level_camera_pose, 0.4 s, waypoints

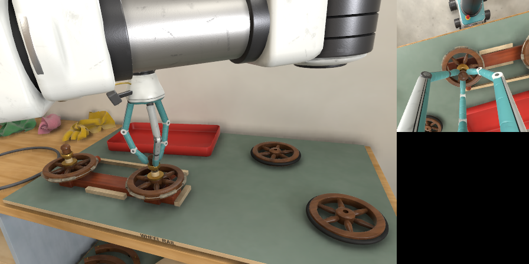R -124 294 563, -1 100 0, -44 0 90, 21, tips 0 -16 200, 15 9 200, -15 8 200. Base. Camera 415, -2 38 92, 100 6 0
R469573391499600500456500590021t500500500i500500500m500500500 B500500500

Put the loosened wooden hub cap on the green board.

R469572391499600500456500590001t500513495i481489493m519489492
